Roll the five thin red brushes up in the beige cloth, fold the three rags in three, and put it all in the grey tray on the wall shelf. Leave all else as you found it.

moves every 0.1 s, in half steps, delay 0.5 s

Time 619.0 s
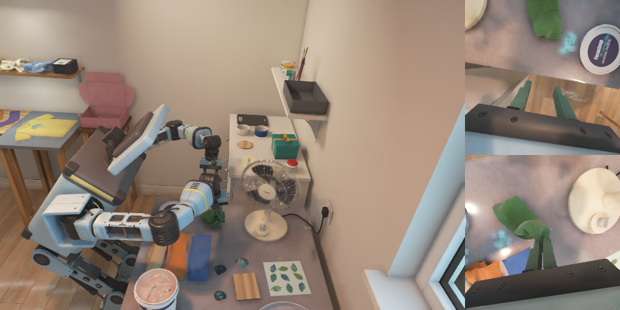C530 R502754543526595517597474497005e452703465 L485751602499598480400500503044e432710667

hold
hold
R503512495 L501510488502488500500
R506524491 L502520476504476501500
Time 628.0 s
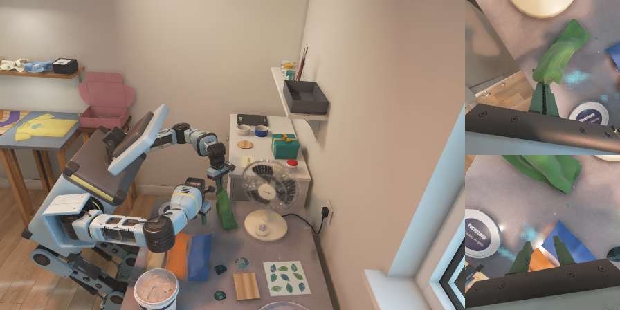C530 R476757540508599511581500442043e451700459 L499750592513599489433500426003e443707655

hold
hold
hold
hold
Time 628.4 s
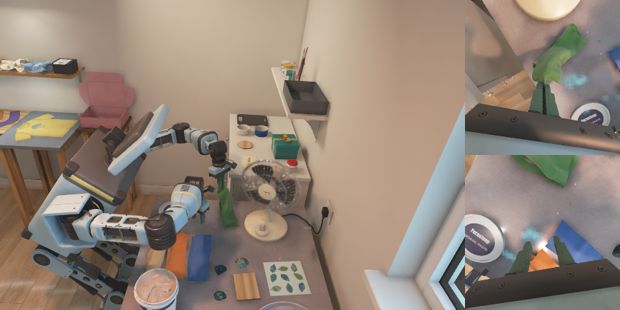C530 R476757540508599511580500440043e451700460 L500750593513599489433500426003e443707655

R502500500500498498460
R518504509502488492460
R535508517501478486465e504502516
R544510521500472484500e505500520 Le498492501
R544508521498472481500
R544508521501472480500 L500498500498500500500
R544510521500472482500
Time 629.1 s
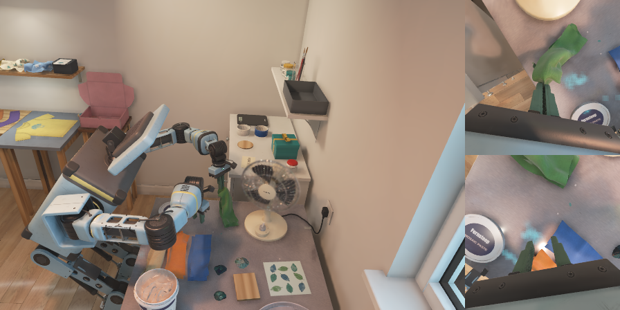C530 R477757541510599512582498443020e451700460 L500750593513599489433500426003e443707655

R546510522500472482500
R548512524501472480500
R550516525501472480500
R553520527502470482500
